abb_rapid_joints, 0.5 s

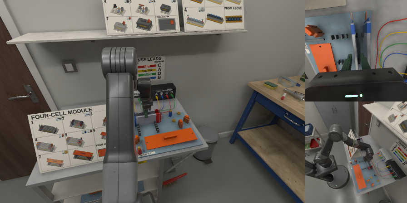R joints 19 50 71 0 59 -101, 587 -254 97, 0 0 -100, 99 -15 0, 26. Torso joints 523. Base. Camera -86 -34 711, 75 -30 -58, -37 -93 0
MoveAbsJ [19.4,49.8,70.9,0.1,59.4,-100.8], vmax, fine, tool0;
g_MoveTo 25.6;
Set_torso [523.2];
Set_base [0.0,0.0,0.0];

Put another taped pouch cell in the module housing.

MoveAbsJ [19.3,50.3,71.7,0.1,57.7,-100.8], vmax, fine, tool0;
g_MoveTo 0.0;
Set_base [0.0,-0.1,0.0];
